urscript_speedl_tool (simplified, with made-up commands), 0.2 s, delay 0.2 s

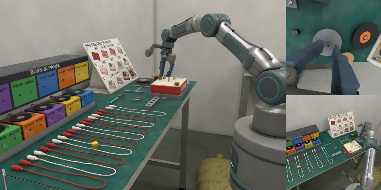R 117 337 1553, -16 98 8, -85 -18 50, 28. Base. Camera 382, 0 29 96, 100 1 0

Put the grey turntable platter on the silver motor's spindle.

speedl(in_tool([-0.002, -0.016, 0.044, 0.00, 0.00, 0.00]), a=5)
rq_move(175)
set_base([0.000, 0.000, 0.00])
